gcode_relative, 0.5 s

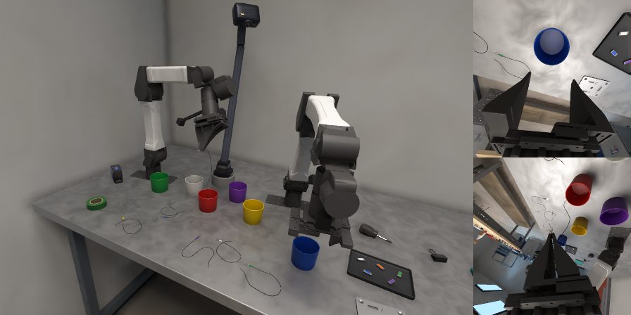R 200 -18 227, 50 29 -82, -87 16 -47, 3. L 393 357 114, 3 -1 -100, 0 100 -1, 75. Camera 919 284 507, -90 -23 -37, -27 96 6

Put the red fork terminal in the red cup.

T1 G91 G1 X-16.5 Y-11.1 Z-38.5 A2.6 B9.0 C-16.7 S0.0
